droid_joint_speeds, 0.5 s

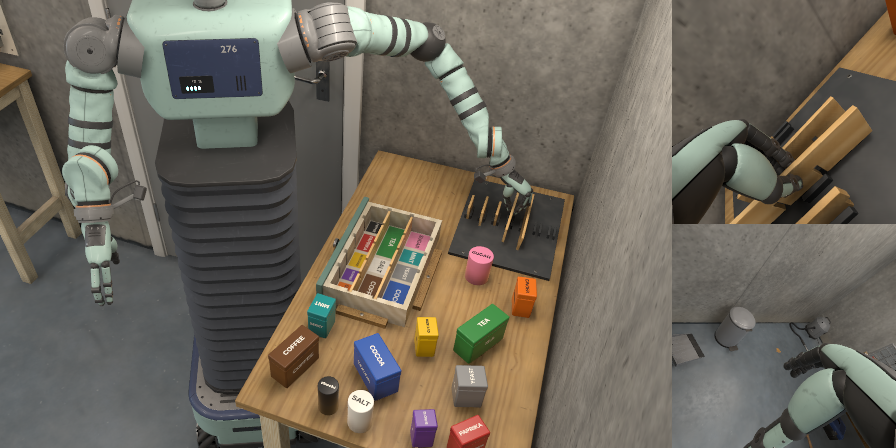R joints 18 13 -9 125 53 -129 66, 426 -192 265, 0 0 -100, 100 0 0, 81, tips 13 -10 103, 18 89 104, 3 90 105. L joints -48 59 7 77 36 -24 75, 53 716 52, 0 0 -100, -44 -90 0, 2, tips 13 -31 104, 19 -45 106, 3 -46 105. Torso joints 410. Base. Camera 1251 149 1136, -73 6 -68, 8 100 1

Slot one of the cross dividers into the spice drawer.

[0.00, 0.00, 0.00, 0.00, 0.00, 0.00, 0.00, 0.00, 0.000, 0.000, 0.000, 0.000, 0.000, 0.000, 0.000, 0.000, 0.000, -0.36, 0.30, 0.21, 0.50, 0.13, -0.02, -0.04, 1.00, 0.000, 0.000, 0.000, 0.000, 0.000, 0.000, 0.000, 0.000, 0.000, 0.000, 0.000, 0.000, 0.000]
